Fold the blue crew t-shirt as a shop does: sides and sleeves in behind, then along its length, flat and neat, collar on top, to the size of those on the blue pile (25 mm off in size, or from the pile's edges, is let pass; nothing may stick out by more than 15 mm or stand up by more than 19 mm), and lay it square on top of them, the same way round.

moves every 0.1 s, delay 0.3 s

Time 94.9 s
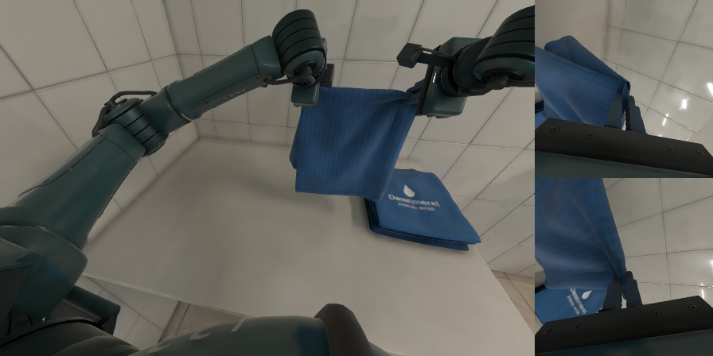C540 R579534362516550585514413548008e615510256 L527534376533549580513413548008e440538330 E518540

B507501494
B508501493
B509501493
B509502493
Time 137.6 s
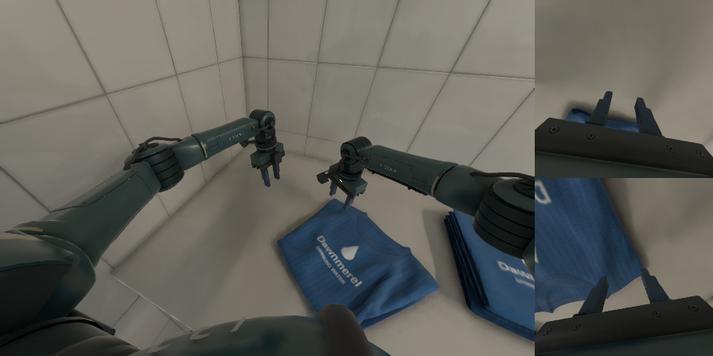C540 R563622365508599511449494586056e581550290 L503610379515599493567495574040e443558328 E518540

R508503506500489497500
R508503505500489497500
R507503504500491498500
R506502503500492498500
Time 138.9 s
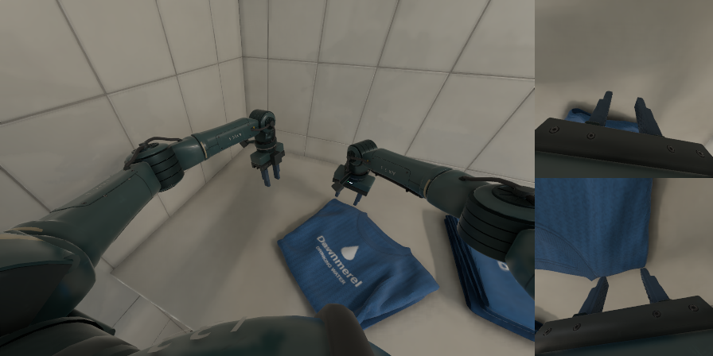C540 R571625370512598515422500563056e579553291 L503610379515599493567495574040e443558328 E518540

R505509498500498501500
R504509498500498500500
R503508499500498500500
R502506499
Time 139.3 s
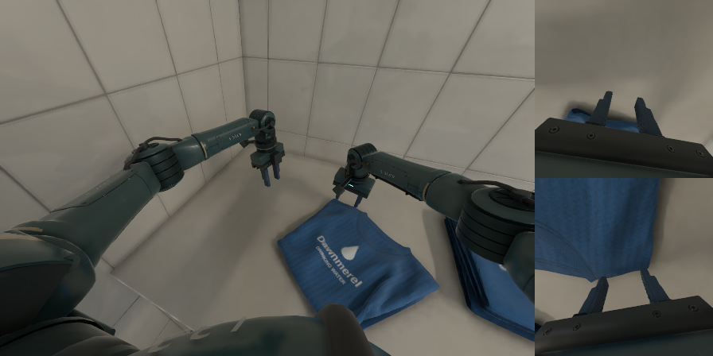C540 R572628369512598515421500561056e579554290 L503610379515599493567495574040e443558328 E518540

R502503499
hold
hold
hold
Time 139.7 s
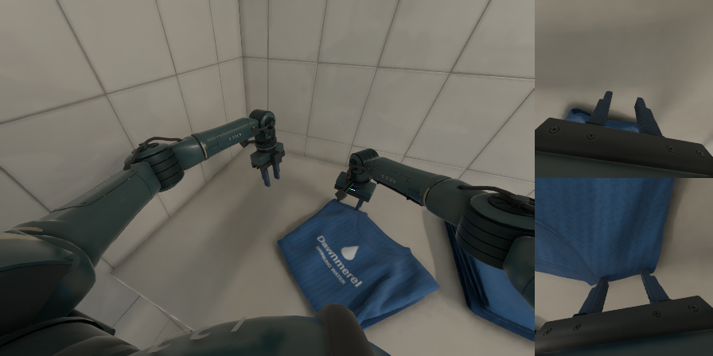C540 R573631369511598515419500559056e580556290 L503610379515599493567495574040e443558328 E518540

R500501500
R500502501
R500503501
R500504500
R500504500
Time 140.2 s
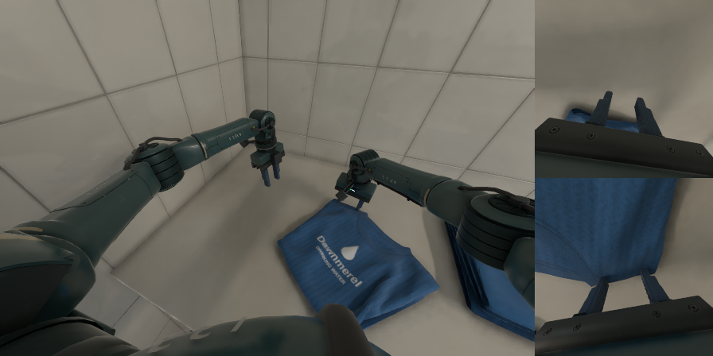C540 R574632369511598515419500559056e579556290 L503610379515599493567495574040e443558328 E518540

R500503501
R500503501
R500503501
hold
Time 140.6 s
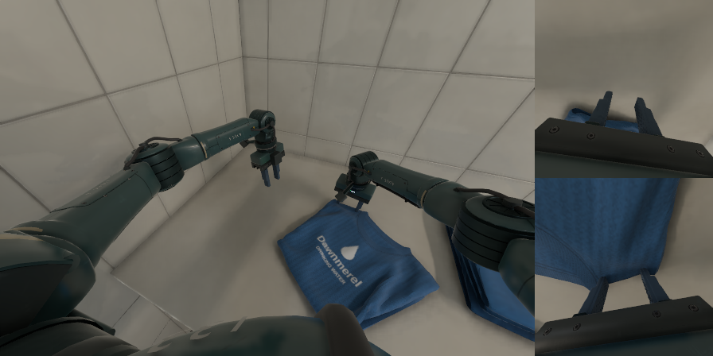C540 R574633369511598515419500559056e578557290 L503610379515599493567495574040e443558328 E518540

R500503500
hold
R501503500
hold
hold
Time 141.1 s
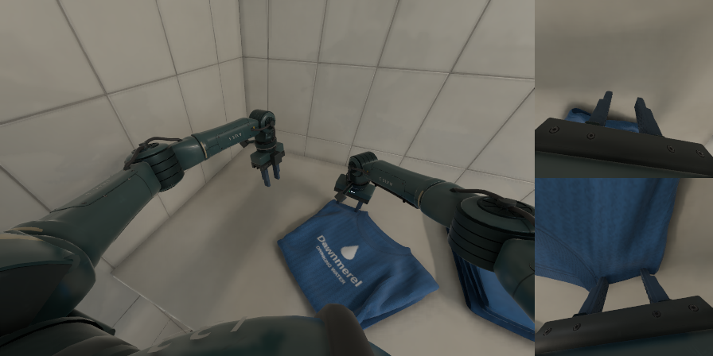C540 R574634369511598515419501559056e578558290 L503610379515599493567495574040e443558328 E518540

hold
R501504501500500500500
R501504500499500499492
hold
R501504500500500499490
R500503500500500500494
R499503501500500500490
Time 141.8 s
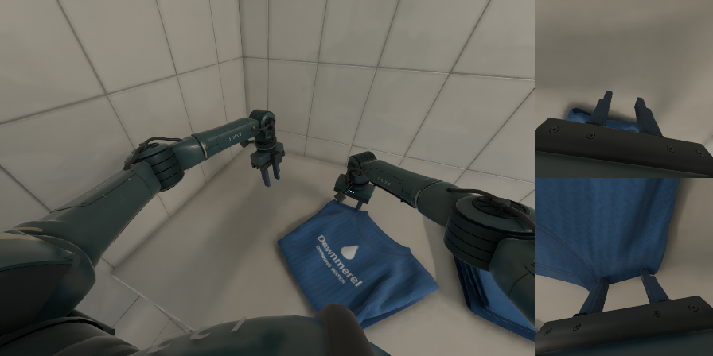C540 R574634369513598514419502559048e576558291 L503610379515599493567495574040e443558328 E518540

R499504501
R499504500500500500494
hold
R499504500500500501494
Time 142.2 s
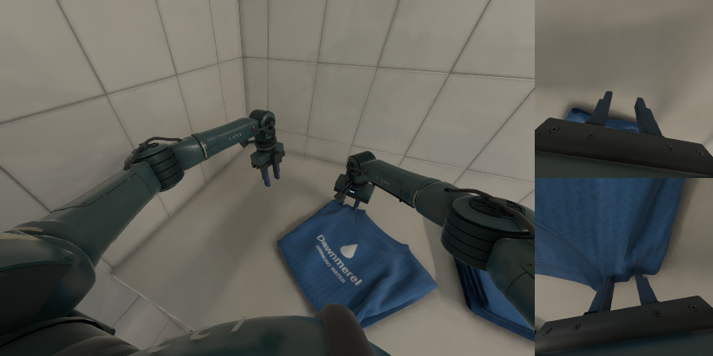C540 R574634369514598513420503559035e575558291 L503610379515599493567495574040e443558328 E518540

hold
R499505500500500500493
hold
R499504499500500501494
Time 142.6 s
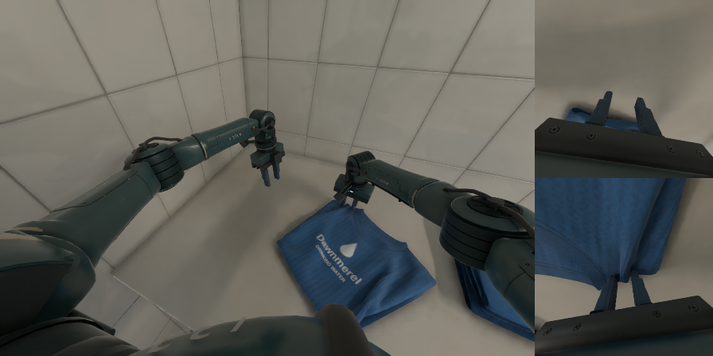C540 R574634369514598513420503559024e575558291 L503610379515599493567495574040e443558328 E518540

R500504499500500501500
R500505500500500500496
hold
hold
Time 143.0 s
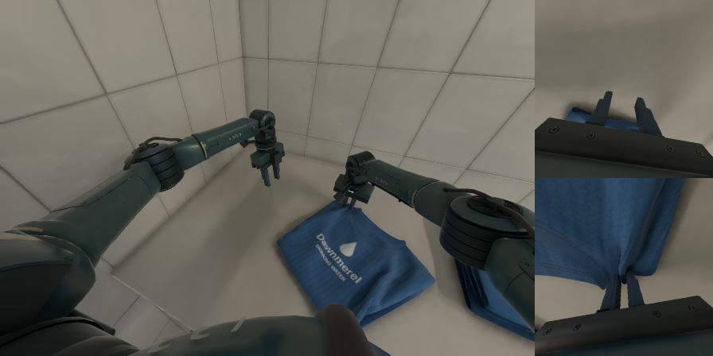C540 R574634369514598513420504559012e575558291 L503610379515599493567495574040e443558328 E518540

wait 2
R500504499499500500500
hold
R499505500500500501495
hold
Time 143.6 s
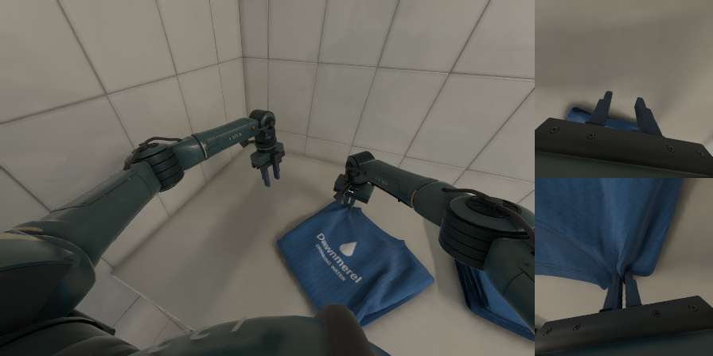C540 R574634369515598513420504559007e574558291 L503610379515599493567495574040e443558328 E518540

hold
hold
hold
hold
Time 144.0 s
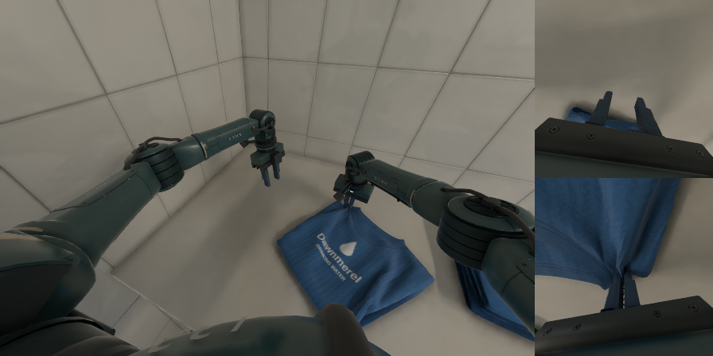C540 R574634369515598513420504560003e574558291 L503610379515599493567495574040e443558328 E518540

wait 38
R500498499
R499495498
R499491497501501501500
R498486497501501502500
R498482496501500502500
R498480496501500502500
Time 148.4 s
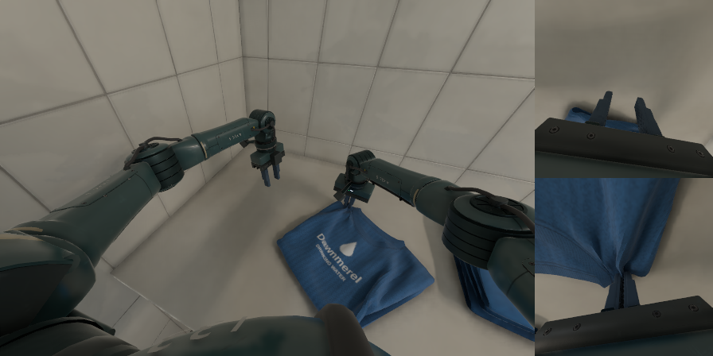C540 R574632369514598513420504560003e578556290 L503610379515599493567495574040e443558328 E518540

R497479494501501501500
R497479493500502501500
R497479492500503500500
R496478491500503500500
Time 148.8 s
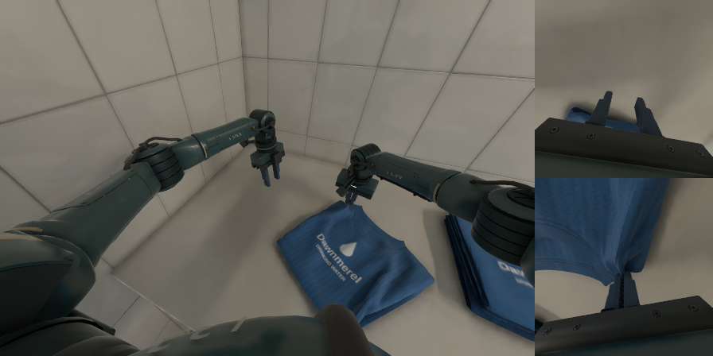C540 R573624367512598515420501560003e585550289 L503610379515599493567495574040e443558328 E518540

R496478490500503500500
R496478489500503501500
R495479489500503501500
R496480488499503500500
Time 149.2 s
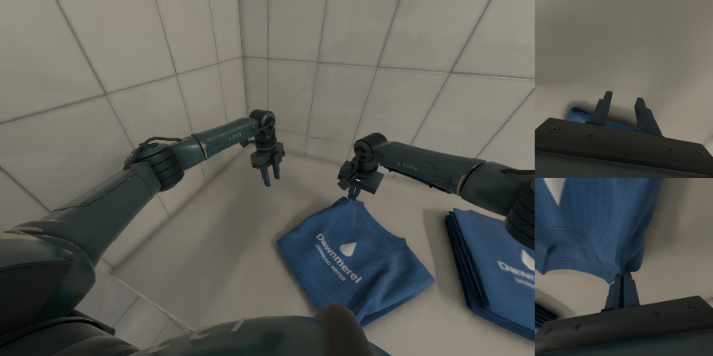C540 R571615363513598515423500563003e591544287 L503610379515599493567495574040e443558328 E518540

R496482488499503500500
R496483488
R496485489500502500500
R497487489500502500500
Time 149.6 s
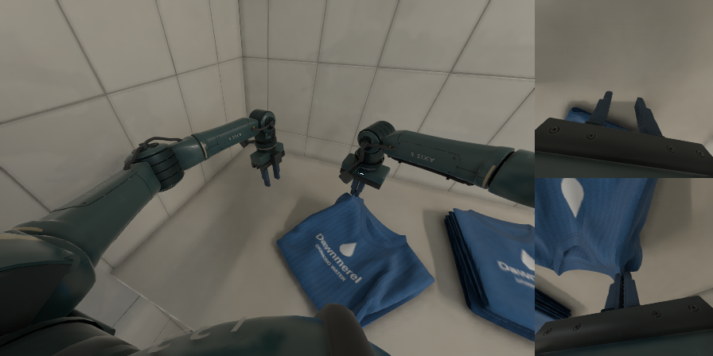C540 R569606358513598514426500567003e595538284 L503610379515599493567495574040e443558328 E518540

R497490491500502500500
R498492493
R498496496
hold
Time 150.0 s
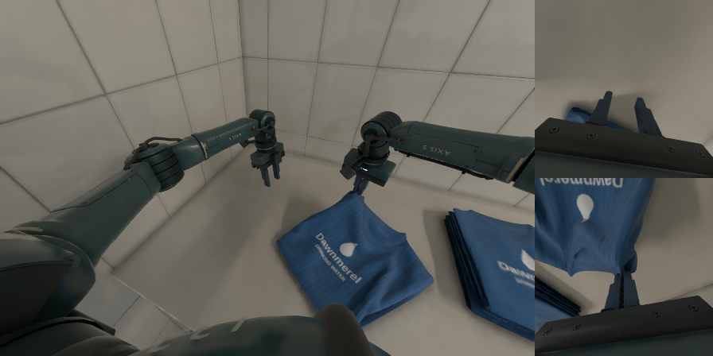C540 R568599353513598514427500569003e598534282 L503610379515599493567495574040e443558328 E518540

hold
hold
hold
hold
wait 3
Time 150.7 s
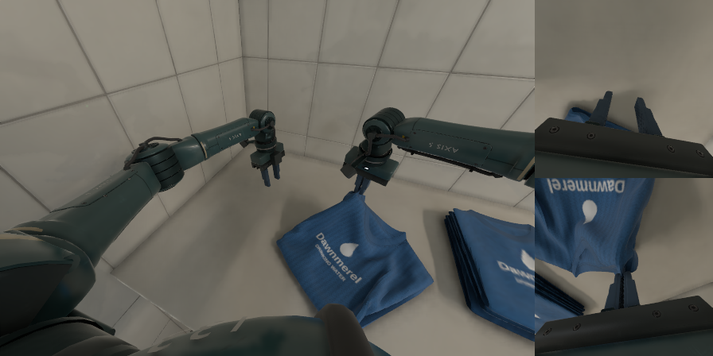C540 R567598352513598513428500569003e599534282 L503610379515599493567495574040e443558328 E518540

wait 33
R499498496500501500500
R497497492500502500500
R496495488
R496495486500502500500
R495494484500503501500
R494494481500503501500
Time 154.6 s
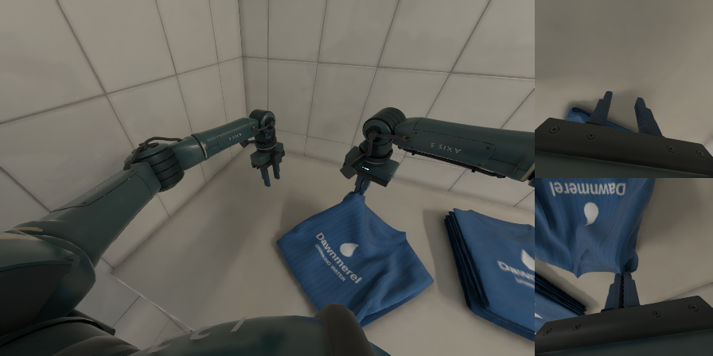C540 R566597349514598513429500570003e600533280 L503610379515599493567495574040e443558328 E518540

R494493479500503500500
R493492479500503500500
R492491478499503500500
R492491477499503500500
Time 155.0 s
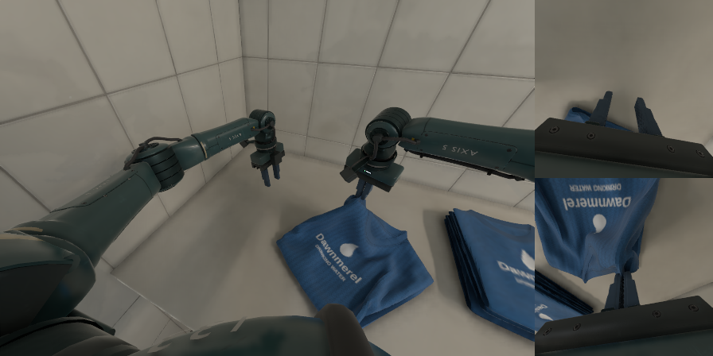C540 R564594342514598513432500573003e604530277 L503610379515599493567495574040e443558328 E518540

R493492476500504500500
R493492475500504500500e506491492
R492491476499503501500e505491493
R492492477499503501500e504492494
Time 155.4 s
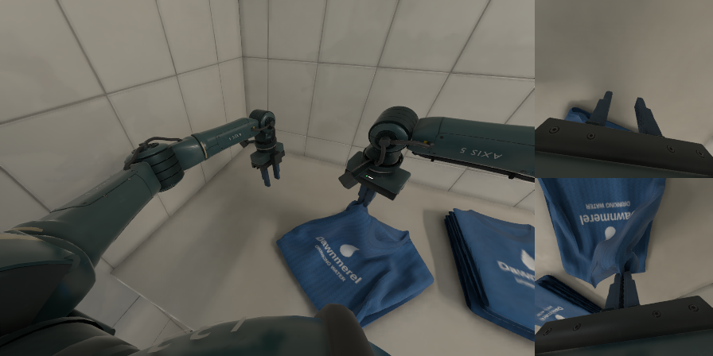C540 R560590332515598513435500576003e607528274 L503610379515599493567495574040e443558328 E518540

R492492478500504500500
R493492478500504500500
R493493479500503500500
R494493481500502500500
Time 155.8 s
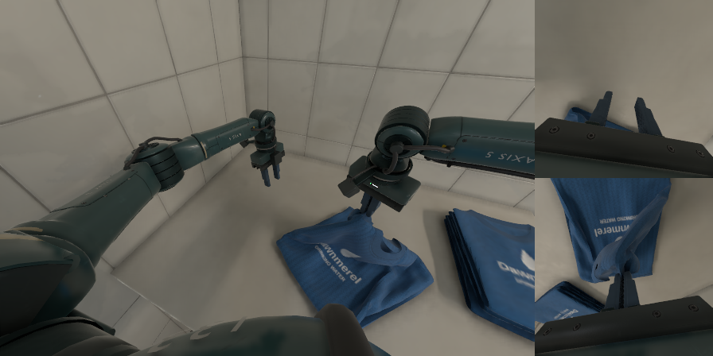C540 R557587322515598512439500579003e609524271 L503611379515599493567495574040e443558328 E518540

R494494483499502500500
R495495485499503500500
R496496488
R497496490
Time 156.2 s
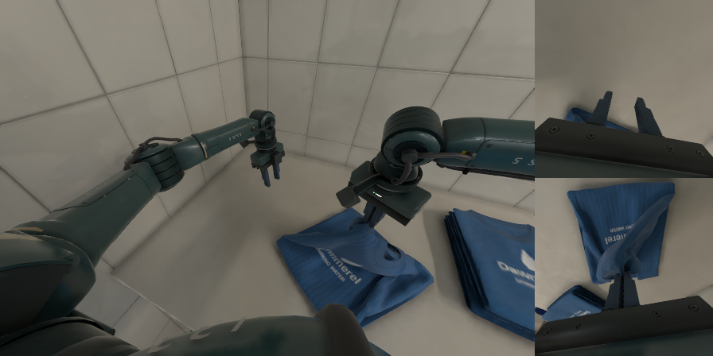C540 R554584313515598512442500582003e610522269 L503611379515599493567495574040e443558328 E518540

R498498494500501500500
hold
R500500500
hold
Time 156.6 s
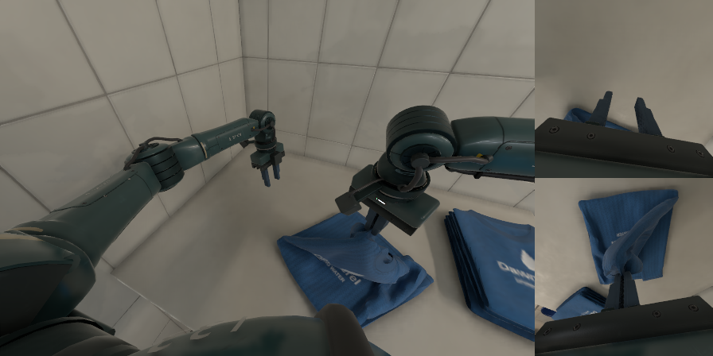C540 R552582308516598511444500583003e610521269 L503611379515599493567495574040e443558328 E518540

hold
hold
hold
hold
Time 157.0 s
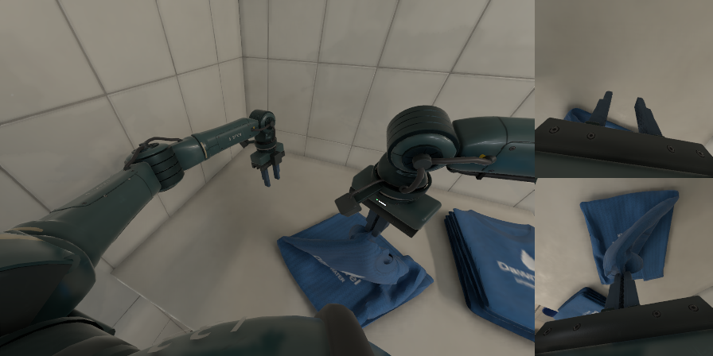C540 R552582308516598511444500583003e610521269 L503611379515599493567495574040e443558328 E518540

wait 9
R498500501 B500500499
R496500502 B500499497
R494500504500499500500 B500497494
R492500505500498501500 B500496490
R489499506500497501500 B500496487
R485499507500497500500 B499495485
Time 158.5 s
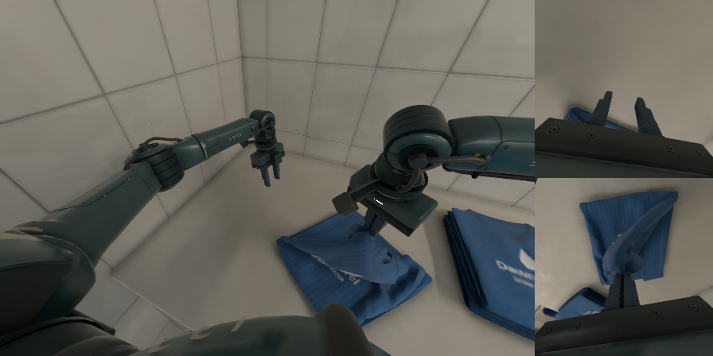C540 R551582308516598511444500583003e609521270 L503611379515599493567495574040e443558328 E518540

R483500508500497500500 B499494483
R482500508501496500500 B500493481
R481500509501496500500 B500492480
R479500509500496500500 B499492479
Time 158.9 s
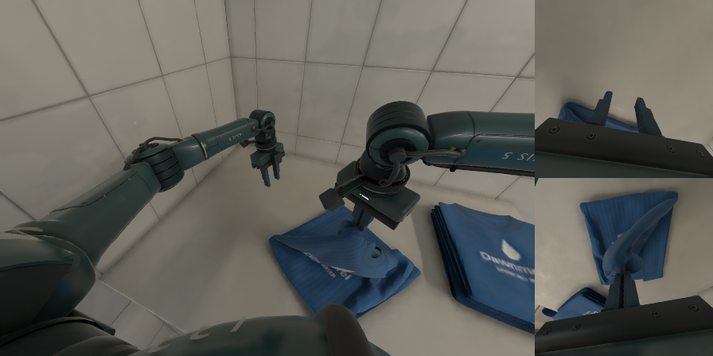C540 R545582312515598511440500580003e604521275 L503611379515599493567495574040e443558328 E518540

R478500509500496501500 B499492478
R478500508500496501500 B499492478
R478500508500496500500 B500492478
R479500508500496500500e481497510 B500492478
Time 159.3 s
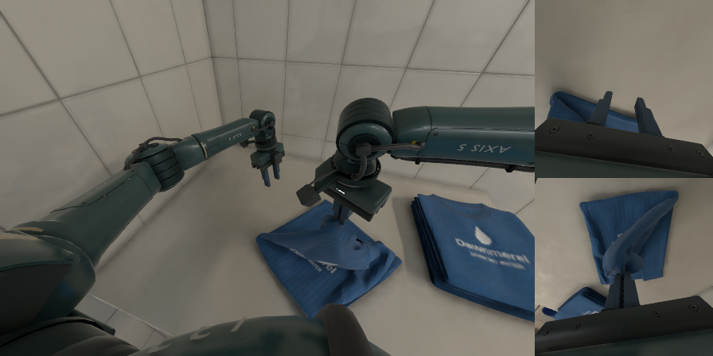C540 R536582316514598512435500576003e596521280 L503611379515599493567495574040e443558328 E518540

R480500508500496500500 B499492479
R481500506501496500500 B499493481
R482500504501497500500 B500494483
R485500505500497501500 B500495485
